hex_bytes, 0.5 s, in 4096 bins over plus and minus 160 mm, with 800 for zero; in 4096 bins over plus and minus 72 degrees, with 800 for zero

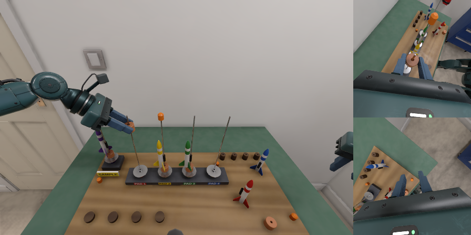R 463 344 236, 16 97 20, 77 0 -64, 33. L -153 280 354, 69 70 19, 26 0 -97, 31. Base. Head 0 35. Camera 576, 0 57 82, 100 0 0

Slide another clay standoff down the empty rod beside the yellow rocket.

800800800800800800B3642D811BDD800800800BDB800800800800800
